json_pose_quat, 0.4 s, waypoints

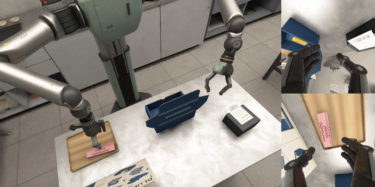R 484 -363 116, 12 -5 -99, -92 37 -12, 71, tips 0 -45 145, 23 44 147, 0 44 146, -23 44 146. L 610 252 157, 31 -54 -78, 85 53 -3, 44, tips 0 32 145, 23 -30 147, 0 -30 147, -23 -30 146. Base. Camera 896 -281 867, -56 24 -80, 52 85 -11
{"right": {"position": [0.484, -0.363, 0.116], "rotation": [0.035, -0.558, 0.827, -0.051], "gripper": 0.071, "thumb": [0.000, -0.045, 0.145], "index": [0.023, 0.044, 0.147], "middle": [0.000, 0.044, 0.146], "ring": [-0.023, 0.044, 0.146]}, "left": {"position": [0.610, 0.252, 0.157], "rotation": [0.280, 0.455, 0.827, -0.173], "gripper": 0.044, "thumb": [0.000, 0.032, 0.145], "index": [0.023, -0.030, 0.147], "middle": [0.000, -0.030, 0.147], "ring": [-0.023, -0.030, 0.146]}, "base": [0.000, 0.000, 0.000]}

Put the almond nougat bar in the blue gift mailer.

{"right": {"position": [0.480, -0.391, 0.115], "rotation": [0.035, -0.598, 0.799, -0.055], "gripper": 0.074, "thumb": [0.000, -0.046, 0.145], "index": [0.023, 0.045, 0.147], "middle": [0.000, 0.045, 0.146]}, "left": {"thumb": [0.000, 0.031, 0.145], "index": [0.023, -0.029, 0.147], "middle": [0.000, -0.029, 0.147], "ring": [-0.023, -0.031, 0.146]}}
